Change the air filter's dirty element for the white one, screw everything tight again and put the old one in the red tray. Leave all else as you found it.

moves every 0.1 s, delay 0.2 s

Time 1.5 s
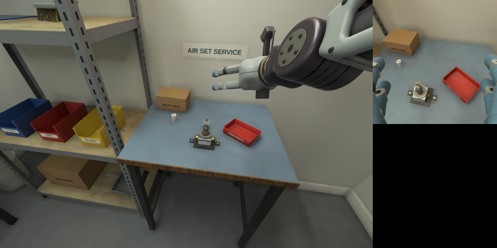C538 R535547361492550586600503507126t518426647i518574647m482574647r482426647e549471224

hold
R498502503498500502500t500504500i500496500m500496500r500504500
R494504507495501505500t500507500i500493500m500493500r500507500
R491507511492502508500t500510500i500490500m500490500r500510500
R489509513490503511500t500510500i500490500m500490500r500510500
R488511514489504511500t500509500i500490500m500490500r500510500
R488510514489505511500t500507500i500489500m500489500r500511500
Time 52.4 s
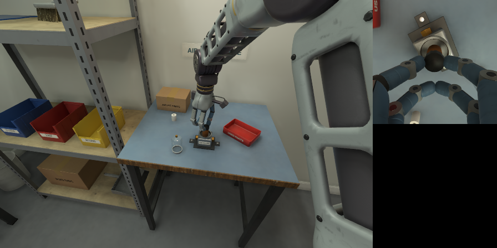C538 R512602381500600500455500411021t519481646i518518646m482506642r482494642e532492302

hold
hold
hold
R500496500
R500492500500502500500
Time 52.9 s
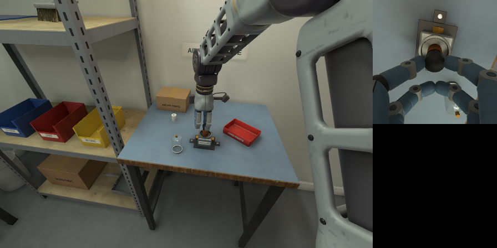C538 R511601379500600500505500400021t519482646i518518646m482506642r482494642e532490300

R503485500500515500500
R508481499500531500500
R517483495500546500500
R524490490500555500500
R530496487499560500500
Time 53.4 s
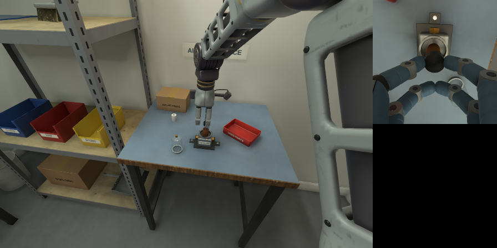C538 R512596379500600500484500401021t519482646i518518646m482506642r482494642e533489298

R532499485499560500500
R534501484499560500500
R534503482500560500500
R533507481500561500500
R532512480500561500500
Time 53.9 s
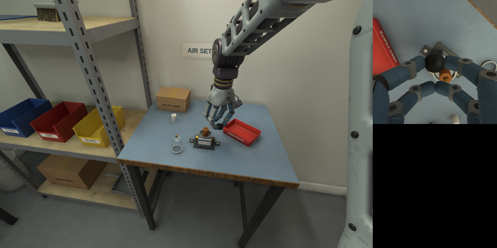C538 R527593372500600500408500460021t519482646i518518646m482506642r482494642e540484292

R528520482499560500500
R523527484499560500500
R515532487499560500500i501483494
R509534489500560500500
R504536491500557500500
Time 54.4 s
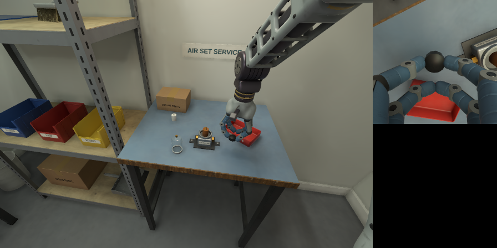C538 R541599364500600500414500551021t519482646i518518646m482506642r482494642e545482288

R502534492500551500500i501483494
R501529495500533500500i501483494
R501522498500514500500i501483494
R500515500i501483494
R500510500i501483494
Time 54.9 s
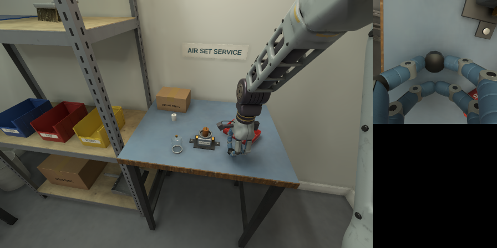C538 R544618359500600500495500600021t519482646i518518646m482506642r482494642e546486296

Ri501483494
Ri501483494
Ri502483494
Ri502483494
Ri502483494
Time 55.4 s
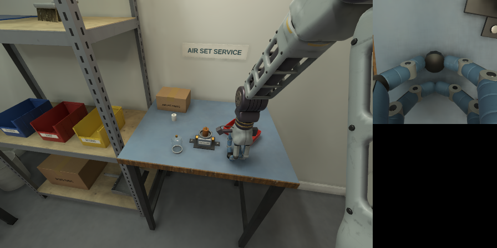C538 R545622359500600500498500600021t519482646i518518646m482506642r482494642e546488299

Rt500506498i501491497m500498499r500502499
Rt500499500i500499500m500499500r500501500
Ri500501500m500501500r500499500
hold
Rt500500499i500501500m500501500r500499500
Rt500499500i500501500m500502500r500498500
Rt500495500i500505500m500506501r500494501
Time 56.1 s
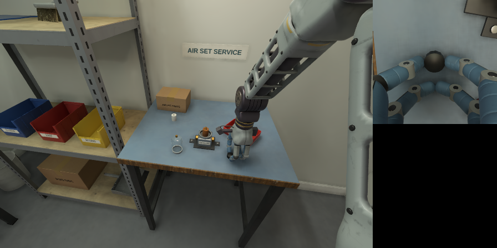C538 R545622359500600500497500600025t519480646i518520646m482508642r482492642e546488299

Rt500491500i500509500m500515503r500485503
Rm500517503r500483503
Rt500496500i500505500m500514503r500486503
Ri500501500m500509502r500491502
hold
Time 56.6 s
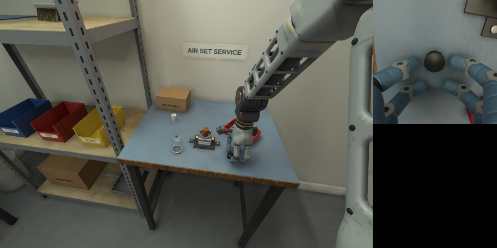C538 R545622359500600500497500600041t519471646i518528646m482522645r482478645e546488299

R500493500501502500500
R500480500502506500500
R500464501506516501500r500499500
R501452503511528502500m500501500
R497448507514536504500
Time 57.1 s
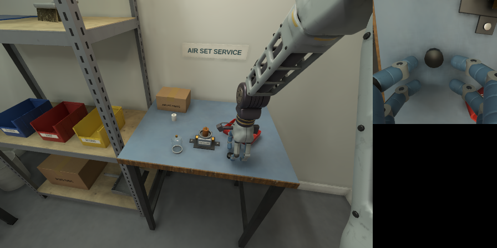C538 R545617359500600502503498600042t519471646i518529646m482528646r482472646e546486296

R488451512515537507500
R477461518515535509500
R467472523515532511500
R461485527515531514500
R459492528515530517500
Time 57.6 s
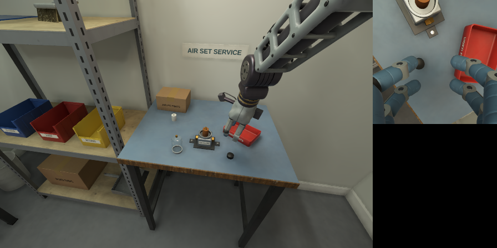C538 R540596364498597524555481582042t519471646i518529646m482529646r482471646e545476276

R460500527514529520500
R462507526513529522500
R470517521510524520500
R482527512507517514500
R493529505504509507500
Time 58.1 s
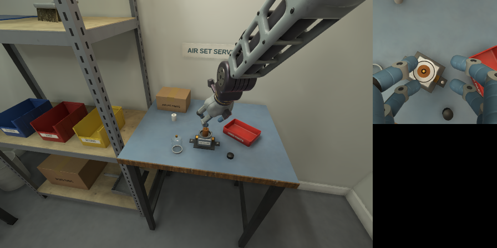C538 R518593380489585551594492533042t519471646i518529646m482529646r482471646e540477277

R498523501
R499515500
R499510499500500500500
R499507500
hold
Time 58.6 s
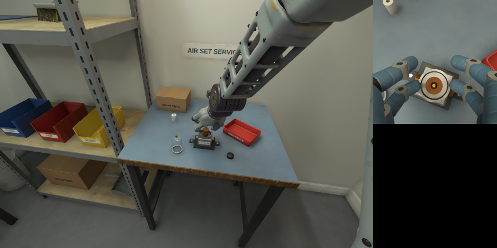C538 R515604382487582556597500522042t519471646i518529646m482529646r482471646e537481286

R500501500
hold
hold
Rm500495501r500506501
Rm500492499r500509499
Rm500491498r500509498
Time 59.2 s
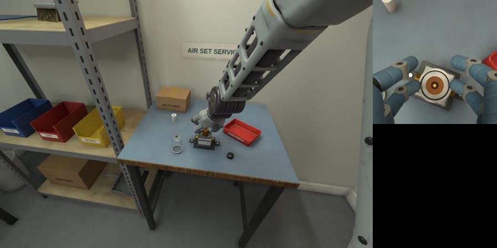C538 R515605382487582556597500522042t519471646i518529646m482529646r482471646e537482287

Rm500491498r500510498
Rm500492498r500508498
Rm500493499r500507499
Rm500493499r500508498
Rm500493499
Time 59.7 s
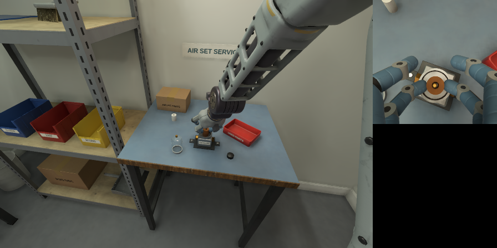C538 R515605382487582556597500522042t519471646i518529646m482519645r482482645e537482287

hold
hold
R500493500
R500485500
R500478500
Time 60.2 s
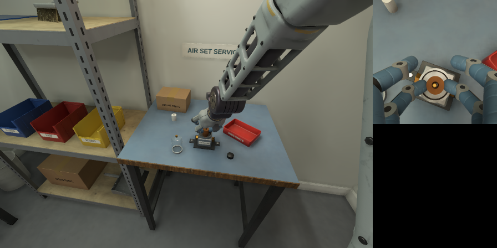C538 R515605382487582556597500522042t519471646i518529646m482518646r482482645e537482287

R500475501
R503470501500501500500
R509469502500502500500
R526476506500505500500
R543487511500509500500
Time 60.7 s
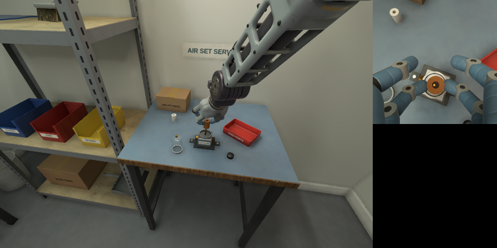C538 R516592382488582557598500522042t519471646i518529646m482519646r482482645e539478280

R554495513500511500500
R556500513500511500500
R557504513500511500500
R556510513500511500500
R550521512500510500500
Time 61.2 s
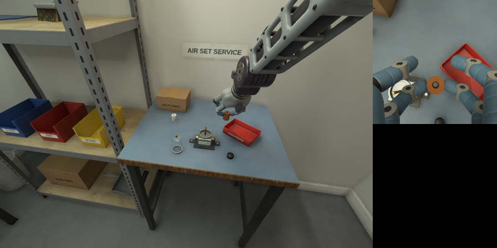C538 R538588388496582558600501506042t519471646i518529646m482519646r482482645e545477278

R542532510500508499500
R527538506500505499500
R514536502
R505523500
hold
